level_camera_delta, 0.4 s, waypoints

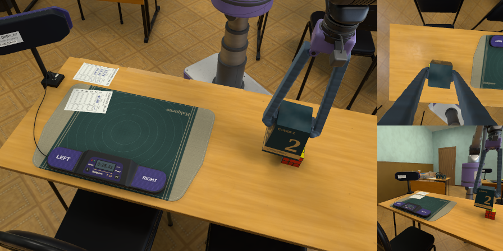R 293 680 532, -2 100 2, -95 -2 30, 94. Camera 846, 1 80 61, 100 -1 0

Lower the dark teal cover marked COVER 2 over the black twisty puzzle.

R539501484499500499497
